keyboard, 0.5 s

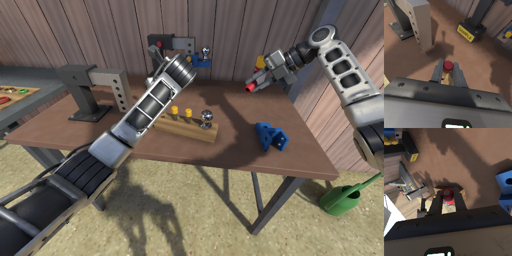R 213 241 517, -65 71 26, 65 70 -29, 25. L -116 255 501, -42 58 70, 86 0 51, 23. Base. Camera 418, 0 65 76, 100 0 0

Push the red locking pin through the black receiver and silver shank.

R> a2 x10 L> a2 x23 B 0 0 8.8
